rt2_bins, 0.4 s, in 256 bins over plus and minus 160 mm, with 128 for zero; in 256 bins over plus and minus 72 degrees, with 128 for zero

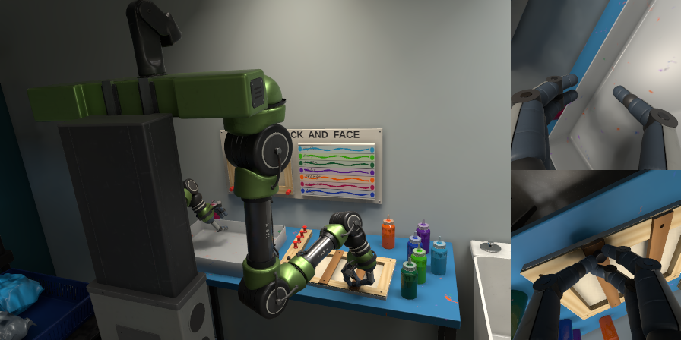R 401 -382 38, 27 20 -94, 25 93 27, 0, tips 0 -6 142, 12 16 148, -12 -2 142. L 641 222 87, 72 -26 -64, -68 -44 -59, 46, tips 0 32 145, 12 -31 147, -12 -31 147. Base. Camera -713 -571 805, 87 40 -30, 39 -92 -10

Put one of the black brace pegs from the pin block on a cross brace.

0 129 128 133 128 128 128 249 128 117 131 128 144 132 128 136 130 128 128 128 128 128 128 162 128 128 128 128 128 128 128 128 128 128 128 128
